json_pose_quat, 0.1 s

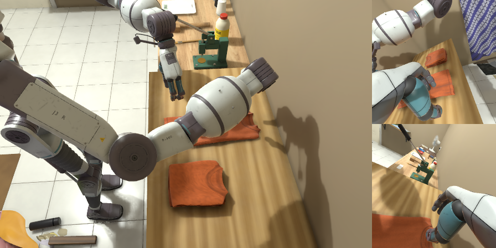R 757 -16 136, -1 1 -100, 28 96 1, 56, tips 21 20 154, 30 96 155, 6 97 155. L 478 40 131, 0 -2 -100, -36 93 -2, 56, tips 21 -20 153, 30 -96 154, 5 -96 155. Base. Camera 486 -731 922, 4 60 -80, 100 -7 0
{"right": {"position": [0.757, -0.016, 0.136], "rotation": [0.007, -0.139, -0.990, -0.005], "gripper": 0.056, "thumb": [0.021, 0.020, 0.154], "index": [0.030, 0.096, 0.155], "middle": [0.006, 0.097, 0.155]}, "left": {"position": [0.478, 0.040, 0.131], "rotation": [0.004, 0.185, -0.983, 0.009], "gripper": 0.056, "thumb": [0.021, -0.020, 0.153], "index": [0.030, -0.096, 0.154], "middle": [0.005, -0.096, 0.155]}, "base": [0.000, 0.000, 0.000]}

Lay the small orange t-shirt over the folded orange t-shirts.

{"right": {"position": [0.751, -0.039, 0.135], "rotation": [0.009, -0.179, -0.984, -0.015], "thumb": [0.021, 0.019, 0.154]}, "left": {"position": [0.492, 0.042, 0.131], "rotation": [0.005, 0.228, -0.973, 0.016], "thumb": [0.021, -0.019, 0.153], "middle": [0.005, -0.096, 0.154]}}
